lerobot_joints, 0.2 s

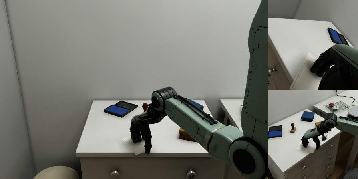R joints 6 -7 106 -3 -64 7, 522 -34 20, -3 2 -100, 98 -20 -4, 67, tips 19 13 149, 27 99 150, 5 100 150, -16 99 145. Torso joints 674. Camera -179 562 630, 72 -58 -38, -63 -78 -1
{"j1.pos": 5.7, "j2.pos": -7.4, "j3.pos": 105.9, "j4.pos": -3.2, "j5.pos": -63.8, "j6.pos": 6.7, "grip.pos": 58, "thumb_x.pos": 19.1, "thumb_y.pos": 13.5, "thumb_z.pos": 148.6, "index_x.pos": 27.1, "index_y.pos": 98.7, "index_z.pos": 149.9, "middle_x.pos": 4.9, "middle_y.pos": 99.7, "middle_z.pos": 149.6, "ring_x.pos": -16.1, "ring_y.pos": 99.4, "ring_z.pos": 145.4, "t1.pos": 674.4}

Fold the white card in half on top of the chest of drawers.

{"j1.pos": -0.9, "j2.pos": -8.1, "j3.pos": 106.3, "j4.pos": -12.6, "j5.pos": -66.8, "j6.pos": 24.0, "grip.pos": 58, "thumb_x.pos": 19.5, "thumb_y.pos": 14.2, "thumb_z.pos": 148.9, "index_x.pos": 27.1, "index_y.pos": 98.6, "index_z.pos": 149.9, "middle_x.pos": 5.5, "middle_y.pos": 99.7, "middle_z.pos": 150.3, "ring_x.pos": -16.1, "ring_y.pos": 98.9, "ring_z.pos": 145.4, "t1.pos": 674.1}
